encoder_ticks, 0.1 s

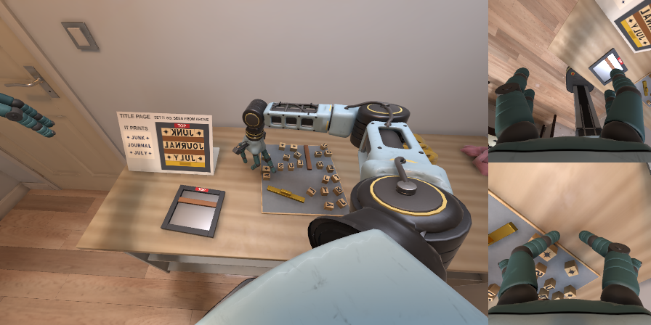R joints 66 67 -80 99 79 -79 26, 464 -342 63, 0 1 -100, 100 10 0, 26, tips 19 -21 131, 19 21 131, -19 94 114, -19 -94 114. L joints 128 18 -122 56 -51 97 -60, 564 169 382, 0 0 -100, 0 -100 0, 112, tips 19 66 131, 19 -66 131, -19 -66 131, -19 66 131. Torso joints 705. Base. Head -36 50. Camera 116 -47 600, 52 -38 -77, -59 -81 0
2801,2810,1139,3172,2952,1145,2346,26,19,-21,131,19,21,131,-19,94,114,-19,-94,114,3509,2254,658,2680,1473,3153,1360,112,19,66,131,19,-66,131,-19,-66,131,-19,66,131,705,0,0,2048,1638,2617

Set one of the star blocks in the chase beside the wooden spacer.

2800,2834,1150,3069,2975,1154,2073,26,19,-22,131,19,21,131,-19,94,113,-19,-94,113,3509,2253,658,2680,1473,3153,1360,112,19,66,131,19,-66,131,-19,-66,131,-19,66,131,705,0,0,2048,1638,2617
